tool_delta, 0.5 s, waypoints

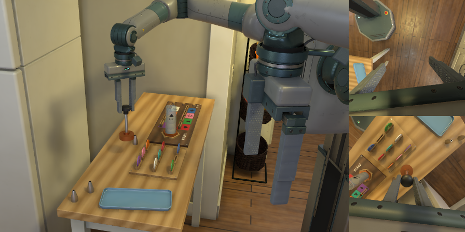R -155 548 1226, 0 100 0, -90 0 -44, 34. L 154 333 518, 0 100 0, 11 0 -99, 128. Base. Camera 1548, 1 42 91, 100 -3 0

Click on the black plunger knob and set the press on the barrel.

R458385441500500412490 L500499501500500500500 B500500500
